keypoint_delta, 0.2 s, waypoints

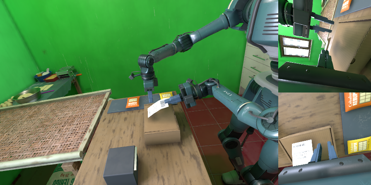R -10 401 671, -4 100 0, 3 1 100, 20. L 66 383 588, -97 23 3, 23 97 0, 0. Base. Camera 531, -9 46 88, 98 18 0

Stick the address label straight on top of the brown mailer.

R500500498 L500515500500498500500498500 B500500500
